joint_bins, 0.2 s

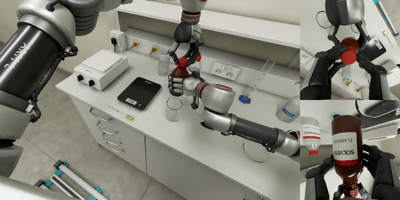R joints 59 32 -83 113 4 -48 -23, 654 6 175, 75 55 -37, -59 81 0, 65, tips 0 -45 145, 23 37 147, 0 38 147, -23 37 146. L joints 113 1 -124 47 -50 84 152, 658 8 265, 0 0 -100, -42 91 0, 32, tips 0 22 144, 23 -14 144, 0 -28 147, -23 -15 144. Torso joints 765. Base. Camera 127 18 594, 66 15 -74, 23 -97 0

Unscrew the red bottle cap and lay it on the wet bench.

128 128 128 128 128 128 128 102 128 128 128 128 128 128 128 128 128 128 128 128 130 128 129 126 129 131 127 35 128 128 128 128 128 128 128 128 128 128 128 128 128 128 128 128
